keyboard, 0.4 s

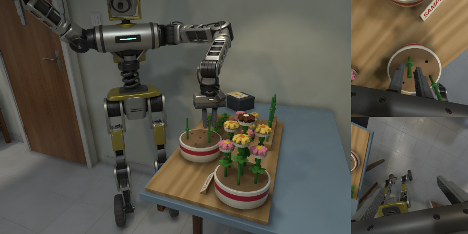R -433 20 885, 0 100 0, -98 0 -20, 110. L 110 406 855, 0 100 0, -100 0 -9, 22. Base. Camera 572, -2 40 92, 100 4 0

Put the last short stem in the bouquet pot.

L> r14
